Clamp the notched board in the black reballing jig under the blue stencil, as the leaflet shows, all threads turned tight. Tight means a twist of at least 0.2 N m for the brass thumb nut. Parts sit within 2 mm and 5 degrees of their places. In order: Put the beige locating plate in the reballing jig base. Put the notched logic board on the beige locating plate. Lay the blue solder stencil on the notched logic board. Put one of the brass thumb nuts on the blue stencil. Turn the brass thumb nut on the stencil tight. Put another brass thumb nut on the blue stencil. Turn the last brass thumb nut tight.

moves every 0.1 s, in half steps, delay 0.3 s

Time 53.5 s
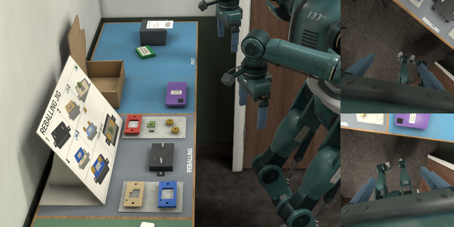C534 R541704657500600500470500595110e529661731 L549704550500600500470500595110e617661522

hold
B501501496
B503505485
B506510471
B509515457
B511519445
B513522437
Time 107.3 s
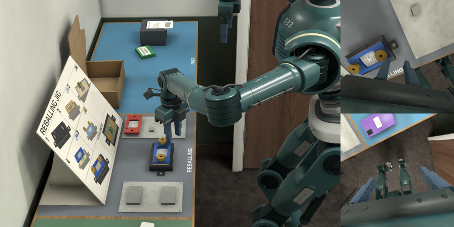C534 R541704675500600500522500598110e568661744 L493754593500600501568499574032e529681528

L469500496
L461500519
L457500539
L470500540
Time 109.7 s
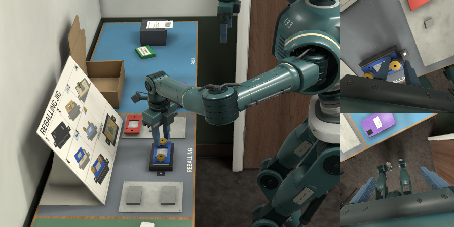C534 R541704675500600500522500598110e568661744 L484754590501600500567500574033e526682531

hold
L500498500500456500500
L500498500500410500500
L500500500500394500500
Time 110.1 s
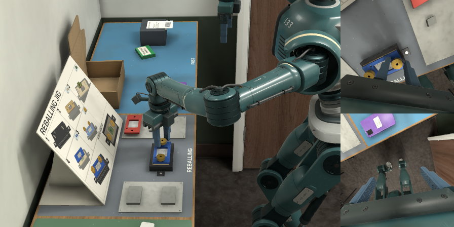C534 R541704675500600500522500598110e568661744 L484755589500600500567500574033e527682531

L500500500498392499500e501498498
L498500499498392499500
L500500500500392500500
L500500500500392500500
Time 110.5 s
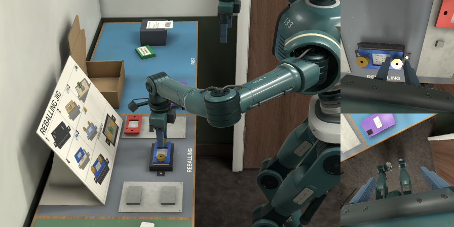C534 R541704675500600500522500598110e568661744 L484754589500600500499500600033e527682530

L500498500500392500500e501498498
L500500500498392499500
L500500500498392499500
L500500500500392500500
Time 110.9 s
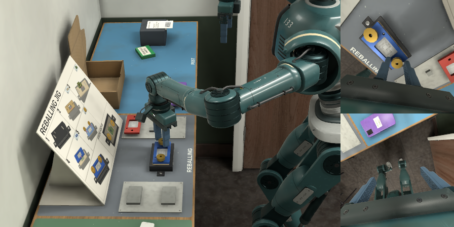C534 R541704675500600500522500598110e568661744 L484754589500600500426500567033e527682530

L500500500499394502500e502498497
L500500500500394500500
L500498500500392500500
L501500498498392499500e501498498
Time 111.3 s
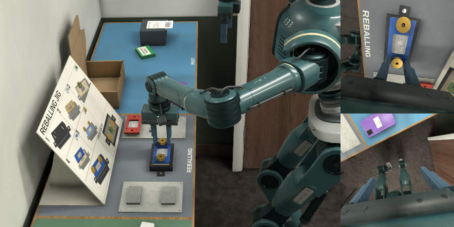C534 R541704675500600500522500598110e567661744 L484754589500600500400500492033e527683530

L500500500498392499500
L499500502500392500500
L500500500500392500500
L500500500500392500500e501498498
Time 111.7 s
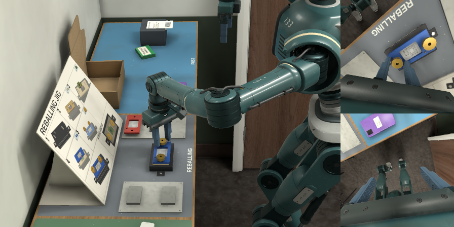C534 R541704675500600500522500598110e567661744 L484754589500600500438500422033e527683530

L500498500498394499500
L500498500498394499500
L500500500500392500500
L500500500500392500500e501500498
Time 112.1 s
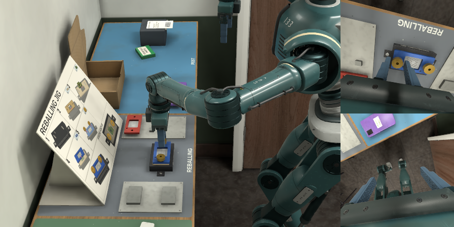C534 R541704675500600500522500598110e567661744 L484754589500600500515500401033e527683530

L500500500498392499500
L500500500498392499500
L500500500500392500500
L500500500500392500500e501498498
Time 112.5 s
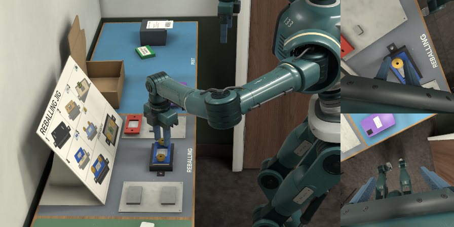C534 R541704675500600500522500598110e567661744 L484754589500600500582500443033e527683530

L500500500500400500500
L500498500500438500500
hold
L500500500
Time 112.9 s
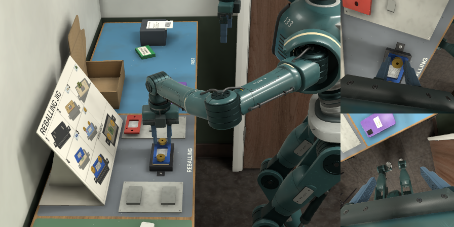C534 R541704675500600500522500598110e567661744 L484754589500600500598500520033e528684530

L500500500500500500480
hold
hold
hold
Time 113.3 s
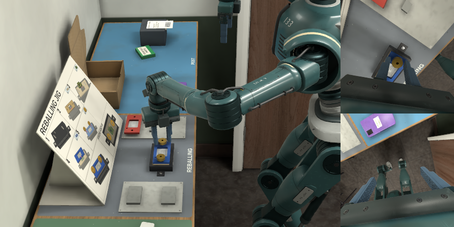C534 R541704675500600500522500598110e567661744 L484754589500600500596500529033e528684530

L500500500500508500500
L500500500500546500500
L500500500500586500500
L500500500500604500500e499496502
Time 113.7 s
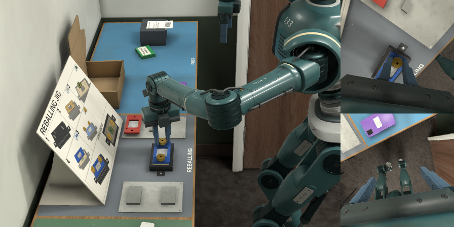C534 R541704675500600500522500598110e567661744 L484754589500600500596500527026e528684530

L500500500500608500500
L500500500500608500500
L500500500500608500500
L499500502502608501500e497494501
